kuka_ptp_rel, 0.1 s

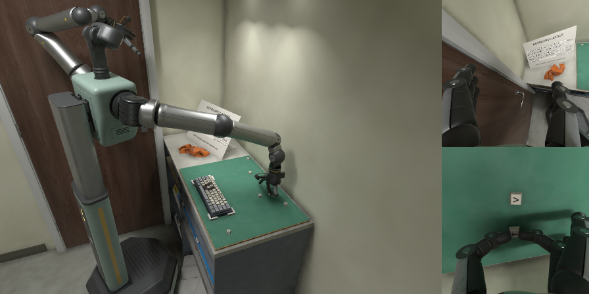R joints 80 44 -120 33 -60 28 27, 581 -580 23, 2 3 -100, 49 87 4, 9, tips 0 -15 129, 23 94 136, 0 12 131, -23 91 137. L joints 31 143 50 131 -74 45 -128, 328 244 675, 75 16 -64, -17 -89 -42, 126, tips 0 76 145, 23 -74 147, 0 -74 147, -23 -74 147. Torso joints 844. Base. Camera -322 -1169 871, 59 64 -48, 74 -67 2

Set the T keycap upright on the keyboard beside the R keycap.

R: PTP_REL {A1 1.15, A2 1.94, A3 1.11, A4 3.88, A5 -0.63, A6 -2.33, A7 -0.17}
R: GRIP(0.0)
